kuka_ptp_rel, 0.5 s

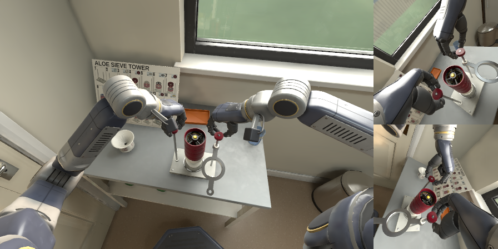R joints 66 83 -85 121 83 -61 5, 406 -143 245, 1 0 -100, 64 77 0, 18, tips 6 32 122, 23 69 126, 5 60 124, -10 43 56, -22 42 51. L joints 22 53 -57 110 46 -93 16, 441 5 244, -1 1 -100, -70 71 1, 26, tips 19 -25 125, 24 -66 125, 6 -66 125, -10 -43 56, -21 -42 51. Torso joints 609. Base. Head -5 52. Camera 110 -9 683, 62 -5 -79, -9 -100 0

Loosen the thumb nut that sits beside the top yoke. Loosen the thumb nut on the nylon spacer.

R: PTP_REL {A1 -15.63, A2 1.93, A3 -1.14, A4 7.93, A5 -27.64, A6 -27.39, A7 67.87}
R: GRIP(40.9)
R: SET_thumb({thumb_x 7.5, thumb_y -11.0, thumb_z 2.0})
R: SET_index({index_x 0.0, index_y 2.7, index_z 0.0})
R: SET_middle({middle_x 1.0, middle_y 13.1, middle_z 2.2})
R: SET_ring({ring_x 0.1, ring_y -2.1, ring_z 6.2})
R: SET_little({little_x 0.0, little_y -1.5, little_z 5.7})
L: PTP_REL {A1 -1.97, A2 6.60, A3 3.65, A4 -19.01, A5 30.85, A6 -1.90, A7 -50.12}
L: GRIP(38.1)
L: SET_thumb({thumb_x -2.9, thumb_y 4.8, thumb_z -0.2})
L: SET_index({index_x 0.0, index_y -4.9, index_z 0.0})
L: SET_middle({middle_x 0.0, middle_y -3.9, middle_z 0.0})
L: SET_ring({ring_x 0.1, ring_y 2.6, ring_z 7.7})
L: SET_little({little_x -0.4, little_y 2.1, little_z 5.2})
SET_torso({t1 -0.8})
SET_base({forward -0.3, left 0.1, turn_left 0.00})
